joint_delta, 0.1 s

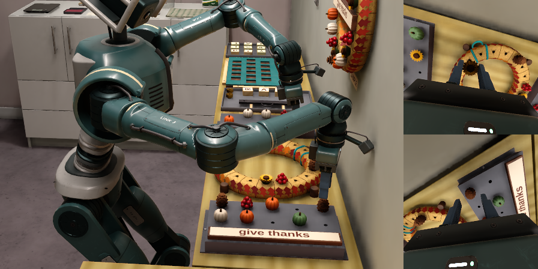R joints 87 37 -81 73 -95 97 -129, 563 -238 98, 0 0 -100, -25 -97 0, 46. L joints 113 27 -113 93 -81 72 -116, 522 107 123, 21 0 -98, 1 -100 0, 33. Torso joints 357. Base. Camera 359 -1385 769, -7 90 -43, 100 8 0

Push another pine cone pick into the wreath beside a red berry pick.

R495500498500497494500500 L493499497501494494503467 B500500500
